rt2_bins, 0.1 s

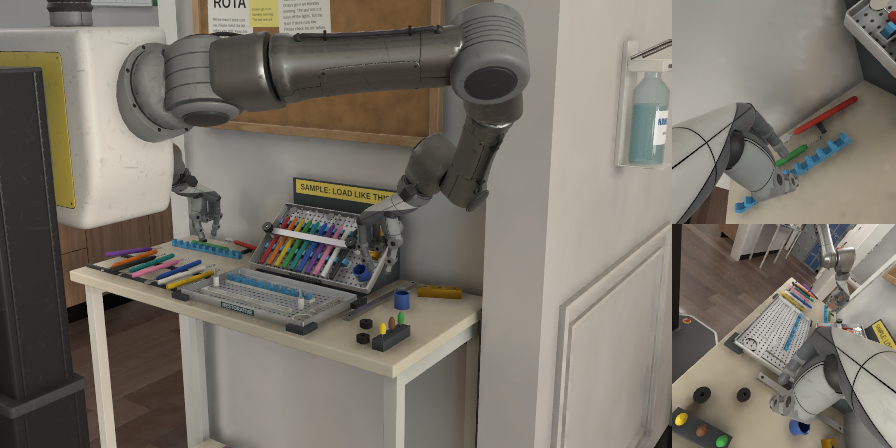R 472 -270 118, -1 0 -100, -1 100 0, 8, tips 16 33 134, 17 67 136, 7 47 81, -11 44 71. L 613 332 58, 5 0 -100, -100 -4 -5, 12, tips 15 -31 134, 16 -71 135, 7 -47 80, -11 -43 71. Camera -645 -1021 545, 77 59 -25, 60 -80 -1

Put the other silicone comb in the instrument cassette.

0 128 128 128 128 128 128 236 128 128 128 128 128 128 128 128 128 128 128 128 129 132 124 128 128 128 227 128 128 128 128 128 128 128 128 128 128 128 128
